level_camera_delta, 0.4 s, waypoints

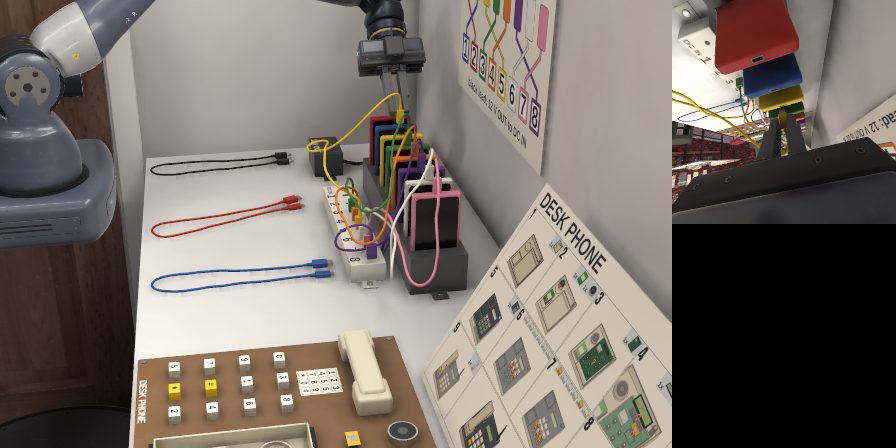R 101 541 1540, 12 71 -69, 99 -1 16, 11. Base. Camera 1535, 0 44 90, 100 1 0

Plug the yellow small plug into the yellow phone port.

R502503491500500500489 B500500500
